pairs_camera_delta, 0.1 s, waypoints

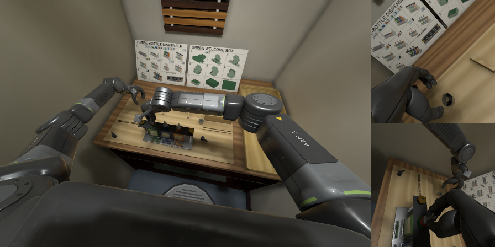R -170 -21 622, -2 56 83, -75 -55 36, 3, tips 14 37 124, 24 55 126, 7 55 126, -10 43 56, -22 41 51. L -306 -159 829, 0 57 82, -38 76 -52, 48, tips 15 -16 124, 24 -78 125, 6 -78 125, -10 -40 66, -21 -39 59. Base. Camera 690, 0 -57 -82

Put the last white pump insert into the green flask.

R: position x=+0 y=+6 z=+7 grip=-3 thumb thumb_x=+1 thumb_y=+13 thumb_z=-5 index index_x=-2 index_y=-9 index_z=-3 middle middle_x=+0 middle_y=-6 middle_z=-2 ring ring_x=+0 ring_y=-1 ring_z=+0 little little_x=+0 little_y=+0 little_z=+0 | L: position x=+0 y=+0 z=+0 rotation rx=-0.1 ry=+0.0 rz=+0.5 grip=+1 thumb thumb_x=-1 thumb_y=+0 thumb_z=+0 index index_x=+0 index_y=-1 index_z=+0 middle middle_x=+0 middle_y=+0 middle_z=+0 ring ring_x=+0 ring_y=+0 ring_z=+0 little little_x=+0 little_y=+0 little_z=+0 | base forward=+0 left=+0 turn_left=+0.0
